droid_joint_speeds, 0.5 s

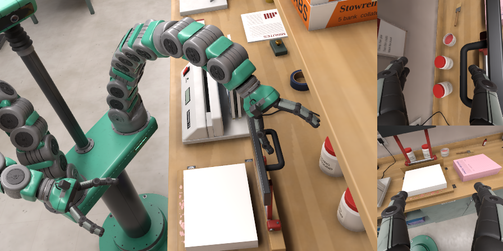R joints 49 -7 15 36 46 14 -5, 456 -262 1167, 80 37 -48, 39 -92 -7, 126, tips 0 -75 146, 12 74 147, -12 74 147. L joints 14 10 -13 9 24 21 30, 839 81 1278, 73 -12 -67, -65 -43 -63, 121, tips 0 67 148, 12 -71 147, -12 -71 147. Camera 1016 -474 1965, -46 51 -73, 84 52 -16

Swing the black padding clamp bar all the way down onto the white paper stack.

[0.00, 0.00, 0.00, 0.00, 0.00, 0.00, 0.00, 0.00, 0.000, 0.000, 0.000, 0.000, 0.000, 0.000, 0.000, 0.000, 0.000, -0.26, -0.16, -0.06, 0.24, 0.20, -0.15, -0.08, 0.41, 0.000, -0.039, 0.001, 0.000, 0.032, 0.003, 0.000, 0.032, 0.003]
